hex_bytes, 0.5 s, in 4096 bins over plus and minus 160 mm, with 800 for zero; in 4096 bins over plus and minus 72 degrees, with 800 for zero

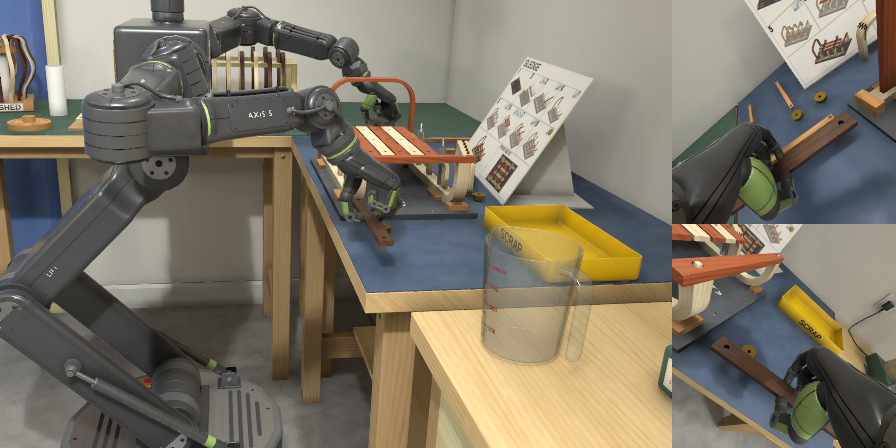R 72 379 1103, 0 100 0, 98 0 22, 8, tips 18 29 107, 18 62 108, 6 44 66, -9 40 58, -21 39 53. L 133 367 1869, 0 100 0, -99 0 -15, 8, tips 18 -30 107, 18 -62 108, 6 -44 65, -10 -40 58, -22 -40 53. Base. Camera 1264, 1 33 95, 100 -4 0

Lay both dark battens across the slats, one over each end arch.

A8B8A74BB7FD8034E4FFF80080080080080080080080D7E07F58147E87FC80D7EEAE57DD3968018034B0FFF8008008008008008008007F37E58017F67F37FD7FA7EE800800800
